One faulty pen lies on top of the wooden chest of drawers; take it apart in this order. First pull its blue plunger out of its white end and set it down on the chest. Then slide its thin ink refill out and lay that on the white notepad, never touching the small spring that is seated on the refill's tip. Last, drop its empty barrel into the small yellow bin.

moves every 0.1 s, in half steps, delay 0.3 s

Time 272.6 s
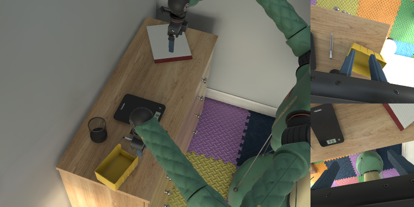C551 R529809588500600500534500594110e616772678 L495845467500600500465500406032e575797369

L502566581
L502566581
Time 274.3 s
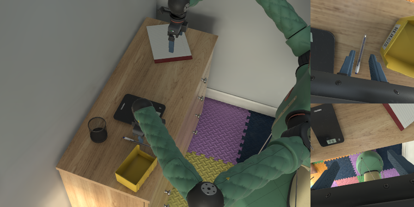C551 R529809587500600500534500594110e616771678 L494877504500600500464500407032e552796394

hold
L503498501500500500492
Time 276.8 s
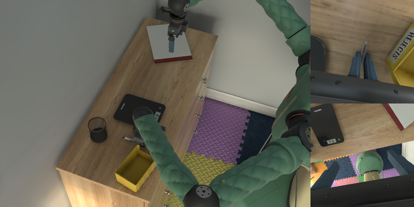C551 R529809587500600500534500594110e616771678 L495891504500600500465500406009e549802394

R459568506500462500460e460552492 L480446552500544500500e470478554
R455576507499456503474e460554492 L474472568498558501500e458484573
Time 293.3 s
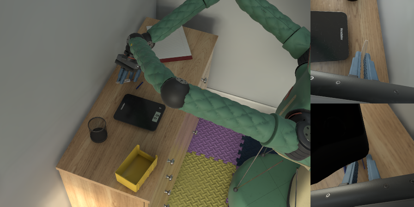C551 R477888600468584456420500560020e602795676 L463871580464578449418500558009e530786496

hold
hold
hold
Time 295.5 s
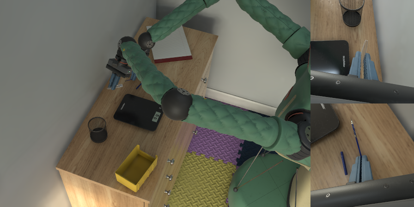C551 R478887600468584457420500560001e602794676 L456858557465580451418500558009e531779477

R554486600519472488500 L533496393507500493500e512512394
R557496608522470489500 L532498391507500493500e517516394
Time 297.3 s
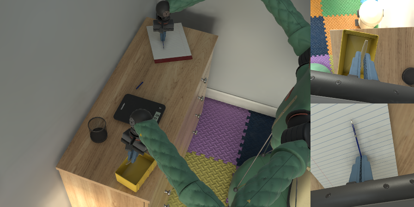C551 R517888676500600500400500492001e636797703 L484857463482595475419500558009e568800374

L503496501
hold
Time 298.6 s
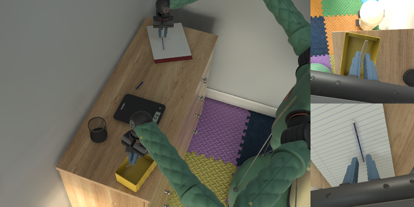C551 R516880677500600501400500491018e638794703 L484858461482595475418500558009e570801372

R502482508
hold
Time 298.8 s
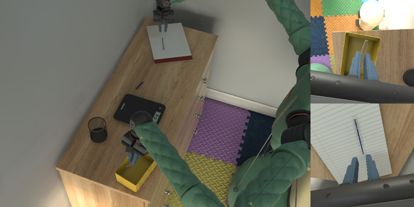C551 R516871679500600501400500492018e639791703 L485858461482595475418500558009e570801372

hold
hold
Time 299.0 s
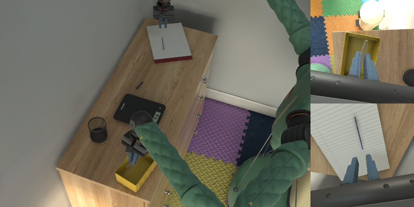C551 R516867681500600501400500491018e640790702 L485858461482595475418500558009e570801372

hold
hold
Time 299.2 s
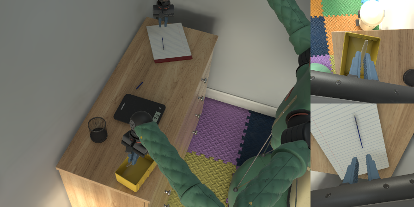C551 R516867681500600501400500492018e640789702 L484858461482595475418500558009e570801372

R502498503 L505494504
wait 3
L504508502
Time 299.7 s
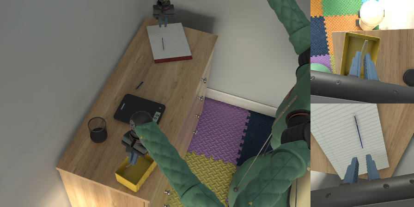C551 R516867681500600501400500492018e640789702 L485857461482595475418500558009e570801372

L504522502
L502544503
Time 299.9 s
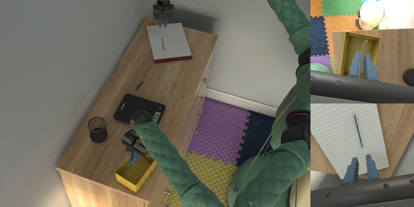C551 R516867681500600501400500492018e640790702 L485857461482595475418500558009e570800372

L502562503
L503572505
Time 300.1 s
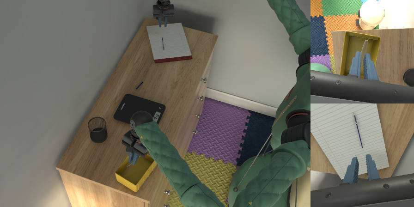C551 R516867681500600501400500492018e640790702 L485859461482595475418500558009e570801372

L502568503e480532510
R504496502 L502554503e480528513
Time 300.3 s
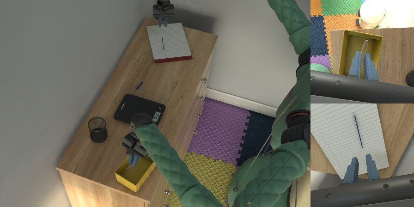C551 R516867681500600501400500492018e640790702 L485864462482595475418500558009e569802373

L503536501500500500522
L504514502
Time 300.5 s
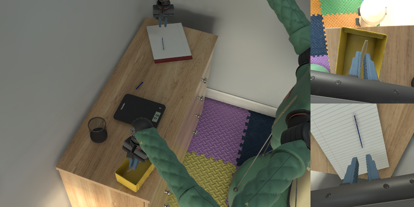C551 R516867681500600501400500492018e640790702 L485872462482595475418500558009e568804373

hold
R503498501
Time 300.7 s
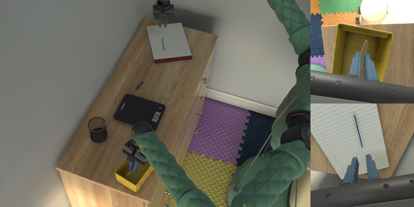C551 R516867681500600501400500492018e640790702 L485878462482595475418500558009e567808373

hold
hold
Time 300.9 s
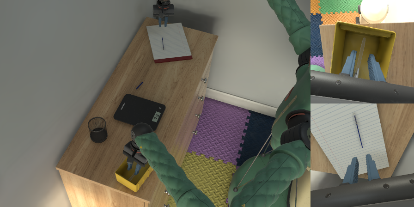C551 R516866681500600501400500492018e640790703 L485879462482595475418500558028e567809373

hold
L503486501
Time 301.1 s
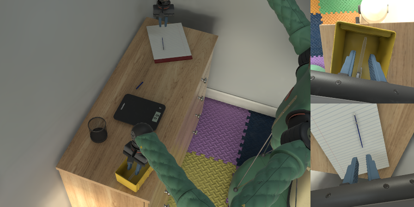C551 R516867681500600501400500492018e640790703 L485879462482595475418500558031e567809373

L503474501
L503456501
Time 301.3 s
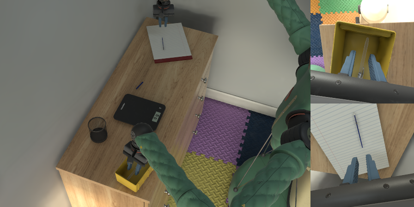C551 R516867681500600501400500492018e640790702 L485879462482595475418500558031e567809373

L501440502
L501420502
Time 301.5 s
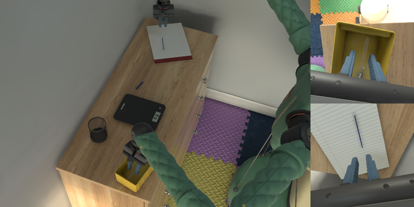C551 R516867681500600501400500492018e640790702 L485878462482595475418500558031e567809373

L501410502e494470513
L503414501e494470513
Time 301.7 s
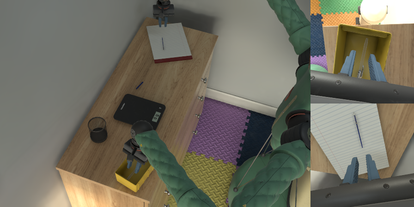C551 R516867681500600501400500491018e640790702 L485873462482595475418500558031e568808373

L503426501e492474514
L503448501
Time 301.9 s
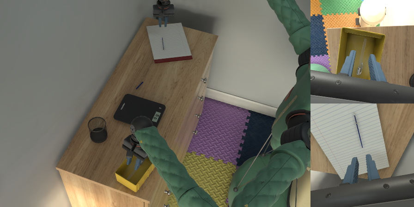C551 R516867681500600501400500492018e640790703 L485865462482595475418500558031e568807373

L503468501
L503482501
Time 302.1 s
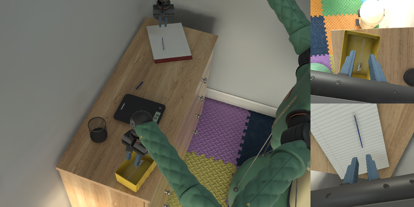C551 R516867681500600501400500492018e640790703 L485857462482595475418500558031e569804373

hold
hold
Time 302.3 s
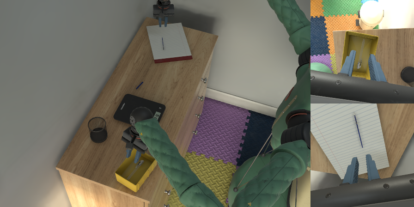C551 R516867681500600501400500492018e640790702 L485853462482595475418500558031e569802373

hold
hold
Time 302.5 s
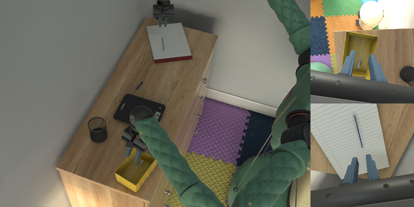C551 R516867681500600501400500492018e640790702 L485851462482595475418500558031e569802373

hold
hold
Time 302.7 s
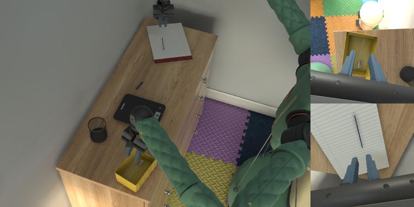C551 R516867681500600501400500491018e640790702 L485851462482595475418500558031e569802373

hold
hold
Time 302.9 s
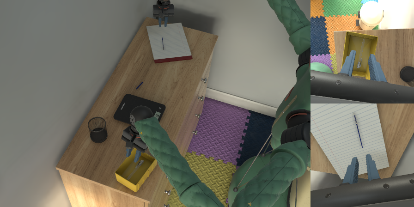C551 R516867681500600501400500491018e640790702 L485851462482595475418500558031e569802373

hold
hold
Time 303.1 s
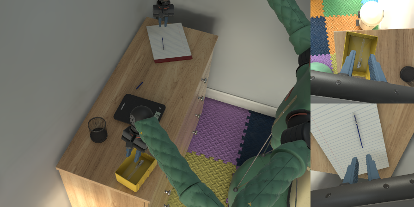C551 R516867681500600501400500491018e640790702 L485851462482595475418500558031e569802373

hold
hold
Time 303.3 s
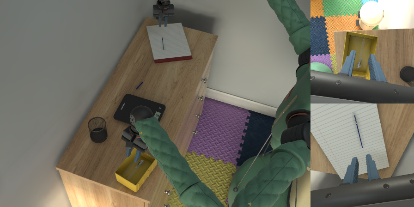C551 R516867681500600501400500492018e640790702 L485851462482595475418500558031e569802373

done
